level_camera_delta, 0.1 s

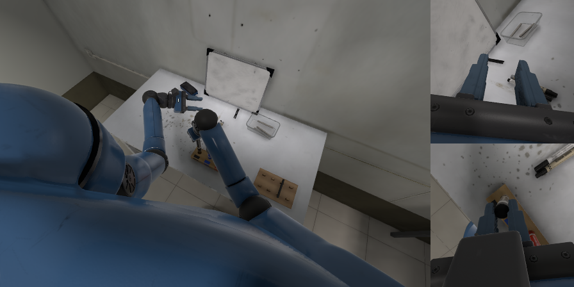R -77 660 406, -21 93 31, 83 0 56, 19. L -76 651 584, 93 32 16, 0 44 -90, 39. Base. Camera 1604, 0 87 49, 100 0 0

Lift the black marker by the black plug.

R515491522504502504481 L503500498500500500500
